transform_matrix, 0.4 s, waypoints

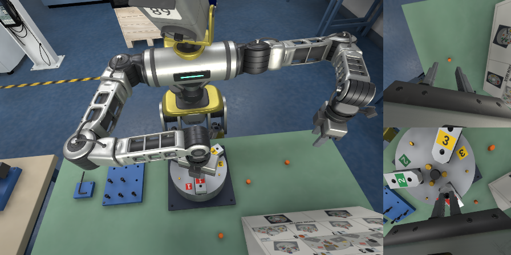R 361 -9 147, 0 0 -100, 39 92 0, 12. L 289 400 181, 0 0 -100, 93 -36 0, 42. Base. Camera 610 -21 757, -59 0 -81, 9 99 -6
right matrix: -0.920 0.391 -0.004 0.361 0.391 0.920 0.001 -0.009 0.004 -0.001 -1.000 0.147; gripper: 0.012
left matrix: 0.363 0.932 -0.003 0.289 0.932 -0.363 0.003 0.400 0.002 -0.004 -1.000 0.181; gripper: 0.042
base: 0.000 0.000 0.000

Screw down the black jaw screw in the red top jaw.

right matrix: -0.254 0.967 0.001 0.361 0.967 0.254 -0.004 -0.009 -0.004 0.000 -1.000 0.148; gripper: 0.000
left matrix: 0.366 0.931 -0.002 0.289 0.931 -0.366 0.002 0.400 0.001 -0.003 -1.000 0.181
